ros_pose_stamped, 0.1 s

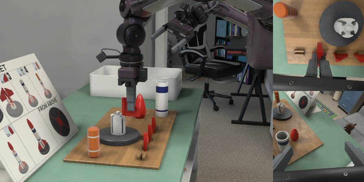R 443 -268 263, 64 56 -52, 76 -57 32, 110. L 478 235 138, 0 0 -100, -7 -100 0, 4. Camera 262 1340 459, 17 -96 -24, -98 -18 0
right_pose: {position: {x: 0.4426, y: -0.2679, z: 0.2634}, orientation: {x: -0.742, y: -0.456, z: -0.484, w: 0.083}}
right_gripper: {position: 0.1100}
left_pose: {position: {x: 0.4776, y: 0.2349, z: 0.1381}, orientation: {x: 0.999, y: -0.033, z: -0.002, w: 0.000}}
left_gripper: {position: 0.0041}

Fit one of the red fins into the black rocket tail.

right_pose: {position: {x: 0.4429, y: -0.2681, z: 0.2629}, orientation: {x: -0.742, y: -0.456, z: -0.484, w: 0.083}}
left_pose: {position: {x: 0.4927, y: 0.2094, z: 0.1435}, orientation: {x: 0.968, y: -0.251, z: 0.001, w: -0.001}}
left_gripper: {position: 0.0000}
